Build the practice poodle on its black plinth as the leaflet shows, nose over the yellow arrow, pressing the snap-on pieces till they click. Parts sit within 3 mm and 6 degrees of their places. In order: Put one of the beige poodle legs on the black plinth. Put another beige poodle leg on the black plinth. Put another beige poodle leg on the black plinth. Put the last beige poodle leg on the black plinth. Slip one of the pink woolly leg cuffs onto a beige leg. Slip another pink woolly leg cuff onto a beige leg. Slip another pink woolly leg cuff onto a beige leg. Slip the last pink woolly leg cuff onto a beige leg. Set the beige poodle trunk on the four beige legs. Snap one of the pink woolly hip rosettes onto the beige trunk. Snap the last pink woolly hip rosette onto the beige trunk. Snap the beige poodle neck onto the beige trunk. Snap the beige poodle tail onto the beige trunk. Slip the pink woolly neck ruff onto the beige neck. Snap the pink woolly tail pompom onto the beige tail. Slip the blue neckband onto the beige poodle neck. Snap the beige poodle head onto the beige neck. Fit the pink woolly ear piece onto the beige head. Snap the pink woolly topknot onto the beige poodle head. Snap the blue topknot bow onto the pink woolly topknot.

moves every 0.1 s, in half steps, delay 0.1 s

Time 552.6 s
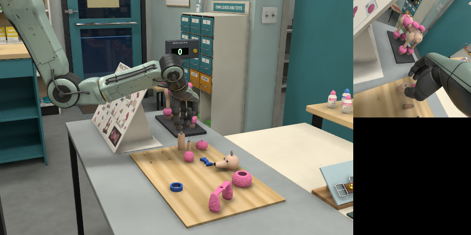C518 R510612560500600500543500590036t519529649i530584650m508584650r487549580e418572529

R499536498
R499542498
R500542500
R500536500500500500500
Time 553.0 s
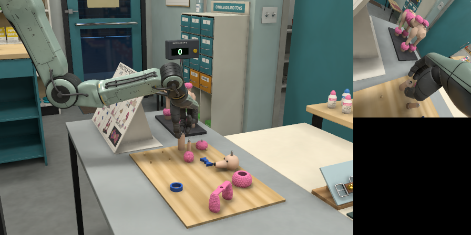C518 R510620560500600500543500590036t519529649i530584650m508584650r487549580e417573529

R500526500
hold
hold
hold
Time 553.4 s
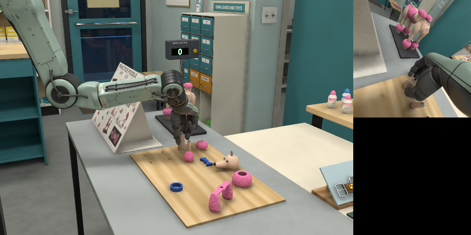C518 R510625560500600500543500590036t519529649i530584650m508584650r487549580e416573529

hold
Rt500503500i500497500m500496500
Rt500505500i500495500m500495500
Rm500494500
Rt500504500i500495500m500494500
Rt500504500i500495500m500495500
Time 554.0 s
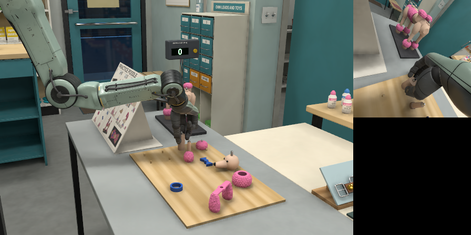C518 R510624560500600500543500590027t520533649i530580650m508579650r487549580e416573529

Ri500495500m500494500
Rt500504500i500495500m500494500
Rt500499500i500495500m500499500
Rt500503500i500499500m500498499
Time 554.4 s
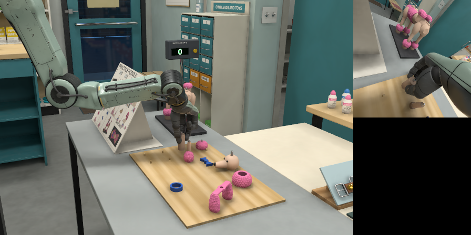C518 R510624560500600500543500590019t520535649i531575650m508573651r487549580e416573529

Rt501509498i500498499m500496498r500500498
Rt501514496i499496498m500494497r500500496
Rt501511497i499496498m500495498
R500494500t500510497i499494498m500494497r500500496
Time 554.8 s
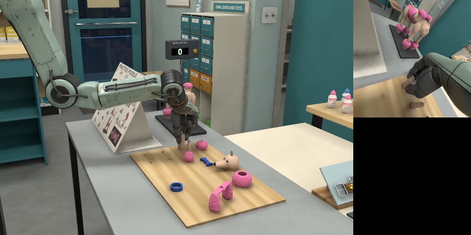C518 R510624560500600500543500590017t520537649i531574650m508573650r487549578e416573529

R500478500m500493498r500500497
R500454504r500500497
R499428512500502500500t500511497m499494498r500501497
R498412525500504500500t501512497r500501497
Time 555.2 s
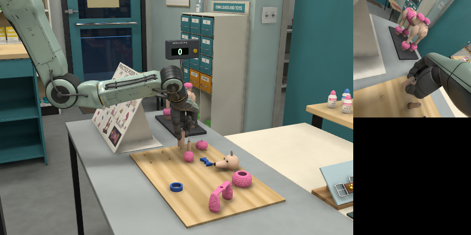C518 R510619560500600500543500590017t520536649i531573650m509572650r487549574e417573529

R496404544501506502500t501514497i499494499m499493497r500501497
R495402562501506502500t501515496r500501497
R495410577500506500500i499493498r500501497
R493418587501506502500
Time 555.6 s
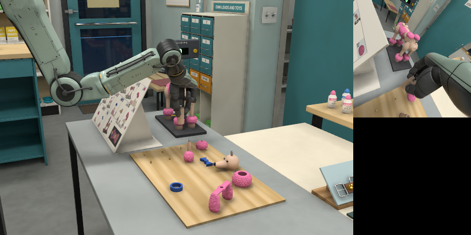C518 R510599569500600500547500588017t520537649i531573650m508572650r487550570e420571532

R491424592501506502500r500501498
R491432596500508500500
R493438600500508500500
R493440600500506500500
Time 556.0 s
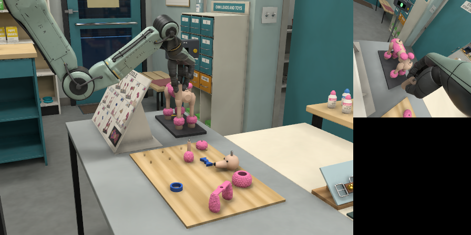C518 R508582589500600500552500586016t520537649i531573650m508572650r486551567e426568540

R491444601502506499500
R492446603503508501500
R492446603503508501500
R492448604500506500500
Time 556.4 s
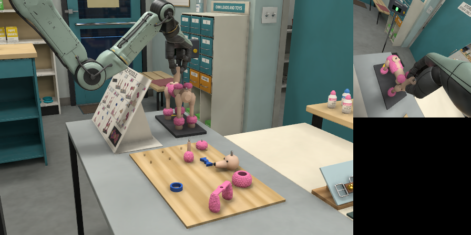C518 R506569612499600500557500582016t520537649i531573650m508572650r486551567e432563553

R491450605499506498500
R489458602502506499500
R491474592502504499500
R495494571
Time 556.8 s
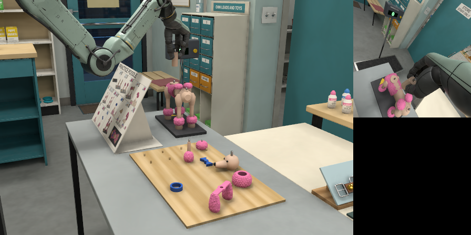C518 R504558635499600500561501580016t520537649i531573650m508572650r486551567e437554568

R497514541502502499500
R499520518
R500512504
hold
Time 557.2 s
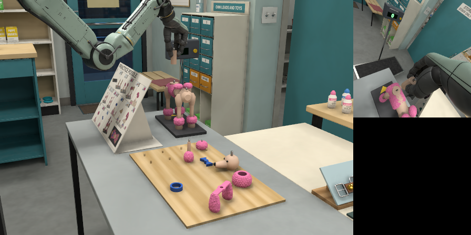C518 R503560646499600500562501579016t520537649i531573650m508572650r486551567e436551573

hold
hold
R501510497e499510498
R501524497e499526498
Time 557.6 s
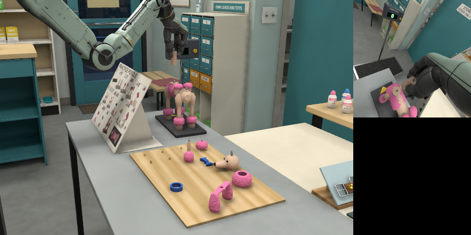C518 R503560646499600500562500579016t520537649i531573650m508572650r486551567e436552573

R500540500e497540499
R500548500e497544499
R500550500e497544497
R500544500e497542499
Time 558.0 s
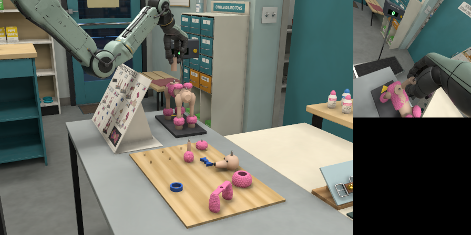C518 R503568646499600500562500579016t520537649i531573650m508572650r486551567e435559573

R500534500e501538502
R500520500e504532505
hold
hold
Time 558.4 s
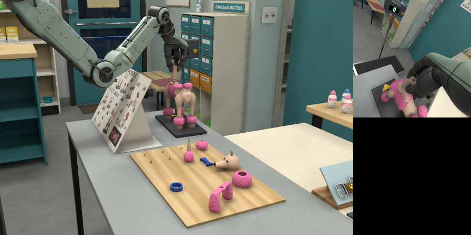C518 R503576646500600500562500579016t520537649i531573650m508572650r486551567e436568573

hold
hold
hold
R499504498499500498500
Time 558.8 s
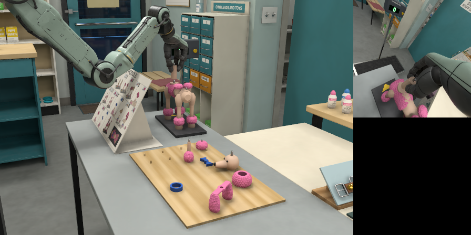C518 R503576646500600500562500579016t520537649i531573650m508572650r486551567e436568573

R499506498498500496500
R499508498
R499512498501500497500
R501514497
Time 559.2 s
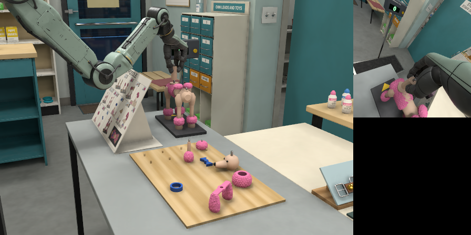C518 R503577646501600500562500579016t520537649i531573650m508572650r486551567e435569573

R502512499
R500508500
hold
hold
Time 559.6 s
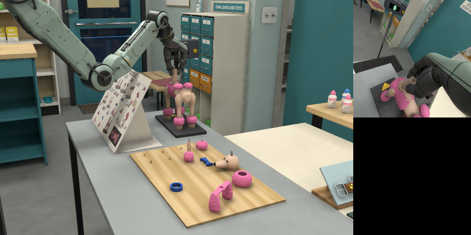C518 R504580646502600500562499579016t520537649i531573650m508572650r486551567e434570572

hold
R500506500t501521493i498489496m500490495r500500501
R500510500t501525492i498487496m500488495
R500514500t501526491
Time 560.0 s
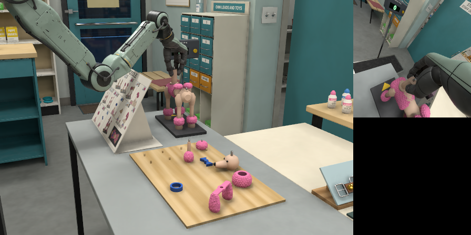C518 R503580646502600500562499579016t520537648i531573650m508572650r486551567e433570571

R500518500t502526491m499488495
R500522500r500500499
R500526500
R500526500
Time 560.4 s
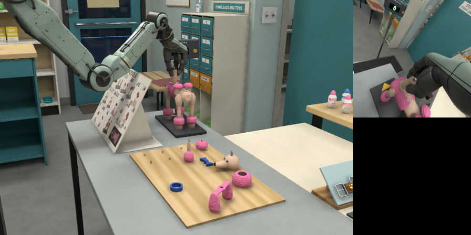C518 R503581646503600501562498579015t519538648i531572650m508572650r486551568e433571571

R500522500
R500512500
R500502500
R500502500
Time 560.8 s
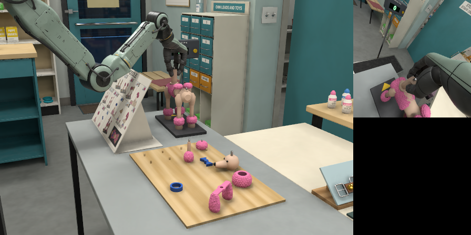C518 R503581646502600501562498579015t519538648i531573650m508572650r486551567e433571571

R500502500
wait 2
R500500500t501513496i499494498m500493497
Rt500501500i500500501m500499500
Rt500499500i500501500m500501500
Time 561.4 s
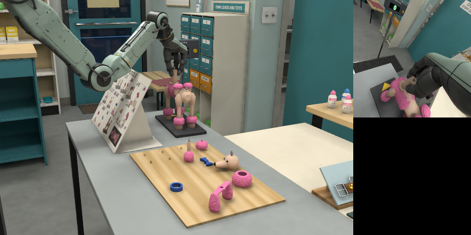C518 R504581646502600500562499579016t520537648i531573650m508572650r486551567e433570571

hold
Rt500500499i500501499m500501499
Rt500499500m500501500
Rt500496500i500505500m500505500r500500501
R500488500t500491500i499510500m500511500r500498506
R500472500t500492500r500497508
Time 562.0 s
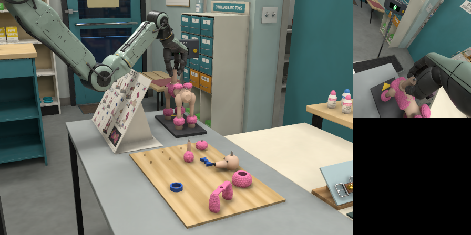C518 R503580646502600500562499579024t519533649i532577650m508576650r486551567e433570571

R501454497t500496500i499505500m500506500r500497508
R502442495t500501500m500501500r500499507
R511452475498502501500t500501500
R523476450t500501500
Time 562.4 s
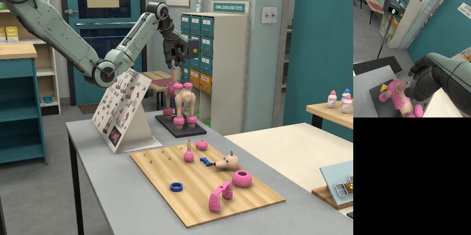C518 R504570645502600500562499579037t519528649i531584650m508584650r487548578e436567574

R533504423501504502500r500500501
R543524406501506502500r500500501
R546536398500506500500
R542542395500506500500
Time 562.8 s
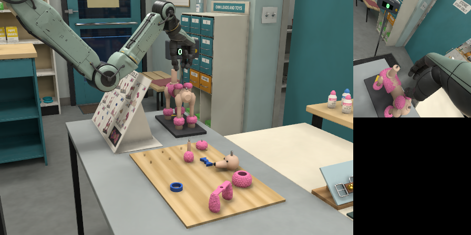C518 R512572627502600500565499576036t519528649i531584650m508584650r487548579e440569566

R536544396498508501500
R532544396498508501500
R524544393500508500500
R518544391500508500500
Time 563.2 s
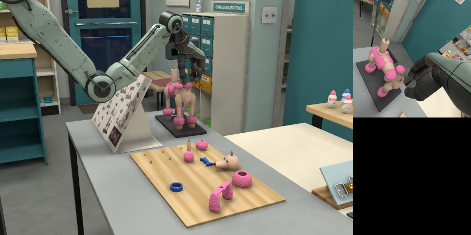C518 R520582603501600500569499573036t519528649i531584650m508584650r487548580e439575553

R511544389498508501500
R505544390498508501500
R499544391498508501500
R492544390498508501500
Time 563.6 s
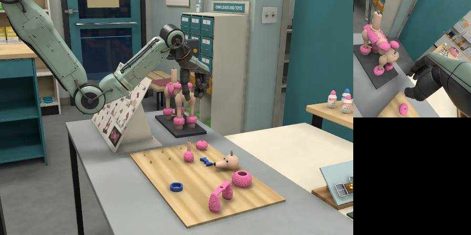C518 R522591578501600500573499568036t519528649i531584650m508584650r487548580e433581540

R486546392499508503500
R484550393498508501500
R486556405498506501500
R488560424500504500500
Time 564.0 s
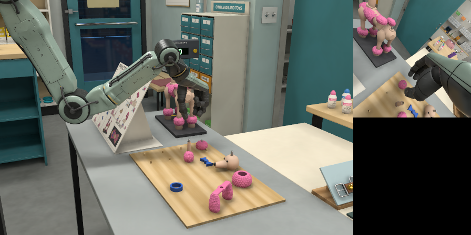C518 R518602554501600500577499564036t519528649i530584650m508584650r487548580e424586530

R494554448500504500500
R497542473
R498526490
R499510498
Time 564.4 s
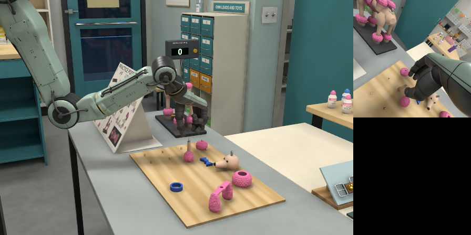C518 R517613545500600501578499562036t519528649i530584650m508584650r487548580e417589526

hold
R500500500
Ri500499500m500499500
R500512500498500501500t500503500i500496500m500496500
R500530500t500505500i500495500m500495500
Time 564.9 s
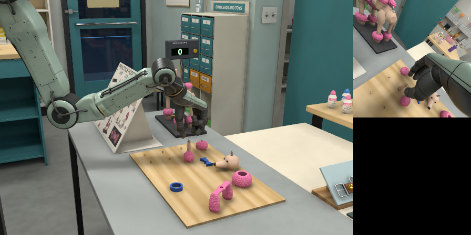C518 R517614545500600500578500562036t519528649i530584650m508584650r487548580e417589526

R500544500i500495500m500495500
R500548500t500501500i500499500m500499500
R498546501t500503499i500498499m500498499r500500499
R500542500t500501500i500499500m500499500r501500500
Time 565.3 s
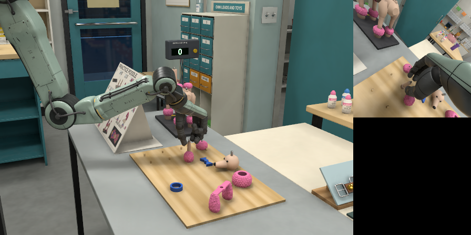C518 R517622544500600499578501562027t520533649i530579650m508579650r487548580e415589527

R500528500i500499500m500499500r501500500
Rt500503500i500498500m500498500r500500499
Rt501508498i500495499m500496498r499500496
R500500500t500501500i500499500m500499500r499500500
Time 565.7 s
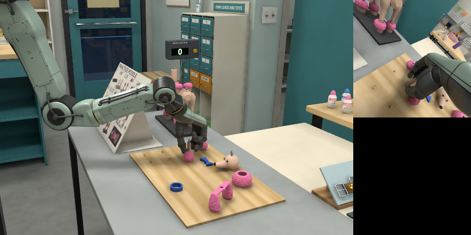C518 R517628544500600499578500562024t520534648i530578650m508578650r487548579e413590527

Rt500497501r500500502
Rt499499501i500499500m500498501
Rt500503500i500496500m500496500
Rt500505500m500495500
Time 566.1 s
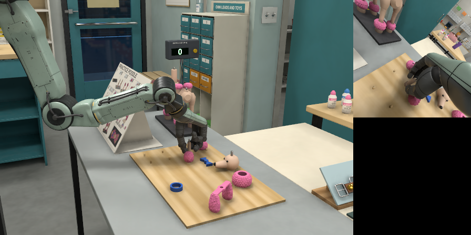C518 R517628544500600499578500562021t520535649i530576650m508576650r487548580e413590527

Rt500504500i500496500m500495500
Rt500503500i500496500m500496500
Rt500504500i500496500m500495500
Ri500496500m500495500
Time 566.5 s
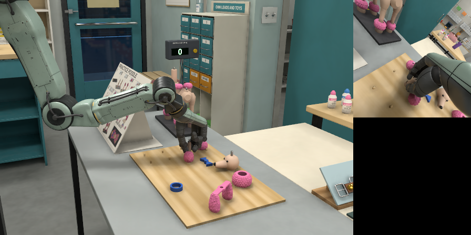C518 R517628544500600499578500562010t520541648i531571650m508570650r487548580e413590527

Rt500504500i500496500m500495500
Rt500499500i500501500m500495500
Rt500503499i500499499m500500499r500500499
Rt500508497i499497498m500499498r500500497
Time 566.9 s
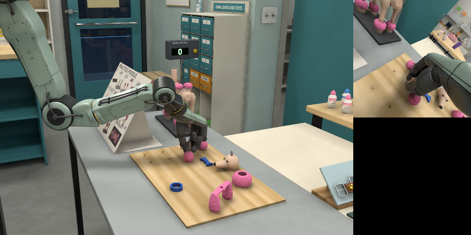C518 R517628544500600499578500562005t520542649i531568650m508565650r487548580e413590527

Rt500507498i499497499r500500496
R500488500m500498499
R500470500m500497499r500500496
R501442506500504500500
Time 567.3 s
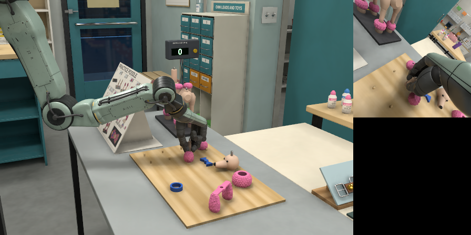C518 R517627544500600499578500562004t519544648i530568650m508565649r487548576e413590527

R500416515501508502500r500500497
R500398533500512500500i500496499r500501497
R499392551500516500500t501506499r500501497
R499394566499518503500t501507498m500497499r500501497
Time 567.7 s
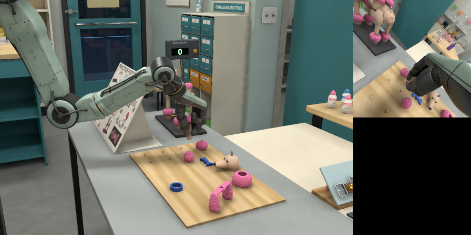C518 R517610548501600500582500558004t519543648i530568650m508565649r487549573e417589528

R501396574499518503500t501508498i499496499r500501497
R500402583500520500500m500496499
R498410589500520500500i499495498m499496498r500501498
R498420597501520502500r499502499
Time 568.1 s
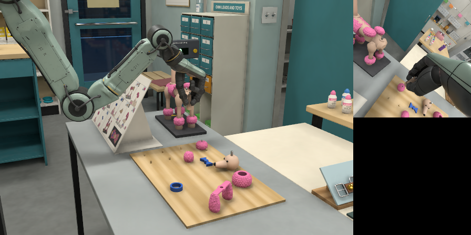C518 R517587564500600499589500545003t520544648i531568650m508565650r487550569e427585536

R499432608501520502500
R498454617500520500500
R498478622500518500500
R498502617500516500500
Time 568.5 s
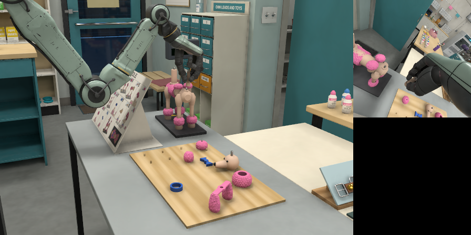C518 R517573588499600499595501530002t520544648i531567649m507564649r486552568e435577551

R497520605502514499500
R498532573501510497500
R499538536
R500530511502502499500
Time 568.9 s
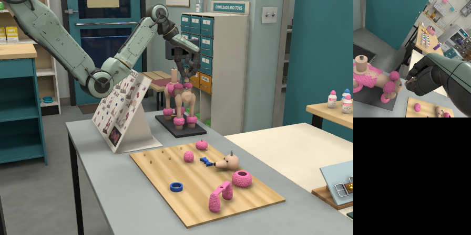C518 R516576610499600499598501519002t520544648i531567650m507564649r486552568e434574563

hold
hold
R500500500m500498500
hold
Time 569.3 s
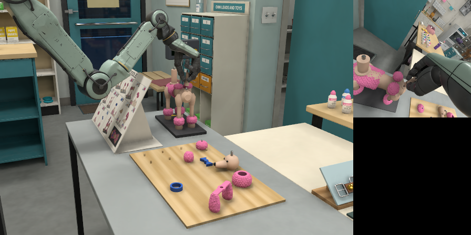C518 R516580612499600500598501518002t520544648i531567649m507564649r486552568e433575563

R497502499502500499500
R497504497503500497500
R497508497503500497500
R497512499503500497500
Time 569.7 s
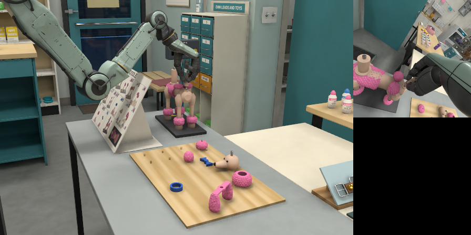C518 R516580612501600501598499518002t520544648i531567650m507564650r486552568e431576562

R499514498
R499514498
R500512500
hold
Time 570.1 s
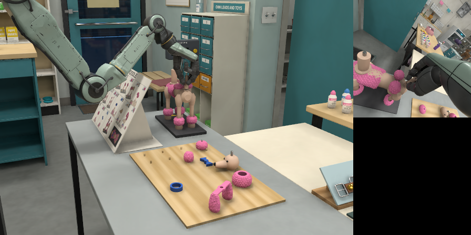C518 R516583611502600502598497518002t520544648i531567650m507563650r486552568e429578560

hold
hold
R500506500t502512496i498492498m500497498
R500510500t503515495i498491497m500495497
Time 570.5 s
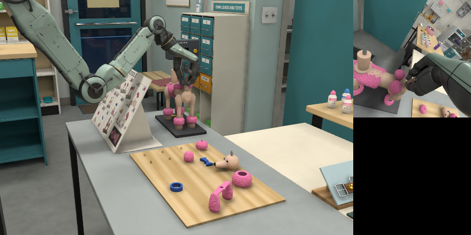C518 R516584612502600502598497518002t520544648i531567650m507563650r486552568e429578560

R500512500t503515495
R500518500i498491496
R500522500
R500524500
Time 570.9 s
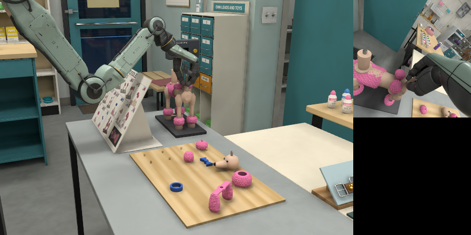C518 R516585612503600503598497518000t520545648i531567649m508562648r486552568e428579560

hold
Rt501515495i498493498m500495498
R501510502
R501500502
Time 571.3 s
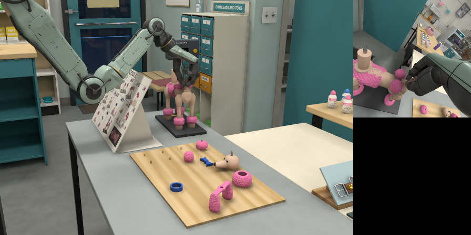C518 R515585611503600503598496518000t519545648i531567649m508562648r486552568e428579559

R501500502
R500500500
Rt502513496m500495498
Rt501511497i498493498m500496498
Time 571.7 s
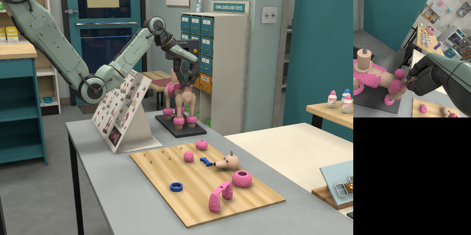C518 R515585611502600502598497518001t519546648i531568650m508563649r486552568e429579560

Rt501507498i499495498m500497498
R501500502t500503499i500498499m500499499
R501498502t500500499i500500499m499500500
R500498500i500501500m500501500
Rt500499500m500501500
Ri500501500m500501500
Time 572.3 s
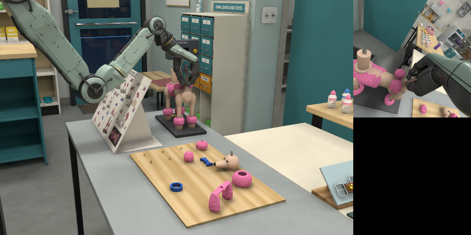C518 R516585612502600502598498518003t519544648i532569650m508564649r486552568e429578560

Rt500497500i499503500m500503500
Rt500497500i499504500m500506500r500499503
R500488500t500496500i499504500m500508500
R500470500t500493501i500505500m500512500r500498505
R500450500t500491501i500507500m500511501r501499506
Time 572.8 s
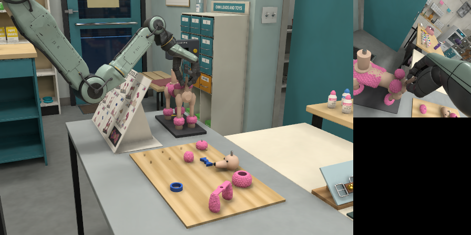C518 R516583611502600502598497518012t519541648i531573650m508570649r486551570e429578560

R501432497t500488501i500509500m500510501r501499506
R508440479t500488500i500510500m500510501r500499506
R517466451t500488500i500511500m500510500
R527496420t500488500i500511500m500511500r500499503
